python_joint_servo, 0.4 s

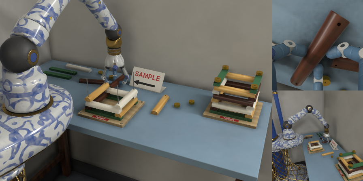R joints -15 53 -9 91 13 37 -104, 566 74 812, 0 0 -100, -22 97 0, 33, tips 0 -27 132, 19 13 131, -20 13 131. Torso joints 563. Base. Camera -430 -826 1463, 70 55 -46, 61 -79 0
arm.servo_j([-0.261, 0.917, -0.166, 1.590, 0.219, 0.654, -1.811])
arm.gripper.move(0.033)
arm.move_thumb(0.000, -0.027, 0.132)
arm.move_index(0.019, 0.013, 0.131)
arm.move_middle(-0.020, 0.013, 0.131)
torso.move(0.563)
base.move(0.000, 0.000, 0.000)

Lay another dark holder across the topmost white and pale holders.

arm.servo_j([-0.296, 0.734, -0.238, 1.653, 0.225, 0.791, -1.627])
arm.gripper.move(0.018)
arm.move_thumb(0.000, -0.023, 0.130)
arm.move_index(0.017, 0.009, 0.130)
arm.move_middle(-0.019, 0.009, 0.130)
